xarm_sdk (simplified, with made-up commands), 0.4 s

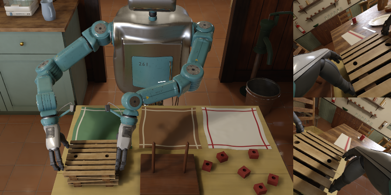R 636 -342 879, 0 24 -97, 100 -3 0, 94, tips 14 -7 124, 21 102 124, 4 101 125. L 632 -135 878, 1 -24 -97, -100 -8 1, 95, tips 14 8 124, 21 -103 124, 4 -101 125. Base. Camera 1398 -28 1779, -78 0 -62, 0 100 0
right.set_servo_cartesian([635.9, -342.3, 879.1, -179.8, -13.7, 88.2])
right.set_gripper_position(831)
right.move_thumb(13.6, -7.3, 124.3)
right.move_index(20.9, 101.6, 124.1)
right.move_middle(4.1, 101.5, 125.3)
left.set_servo_cartesian([631.6, -134.5, 877.9, 179.7, -13.7, -85.1])
left.set_gripper_position(840)
left.move_thumb(13.7, 7.6, 124.2)
left.move_index(21.2, -103.2, 123.9)
left.move_middle(4.2, -101.3, 125.2)
base.move(0.0, 0.0, 0.0)

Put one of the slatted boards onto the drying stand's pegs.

right.set_servo_cartesian([636.1, -339.2, 889.8, -179.9, -14.0, 88.3])
right.set_gripper_position(841)
right.move_thumb(19.9, -8.2, 124.4)
right.move_index(22.6, 101.0, 124.4)
right.move_middle(4.1, 101.3, 125.3)
left.set_servo_cartesian([630.5, -138.1, 888.9, 179.8, -14.0, -85.1])
left.set_gripper_position(834)
left.move_thumb(20.5, 7.5, 124.7)
left.move_index(23.2, -101.8, 125.6)
left.move_middle(4.1, -101.1, 125.3)
base.move(-0.1, 0.0, 0.0)
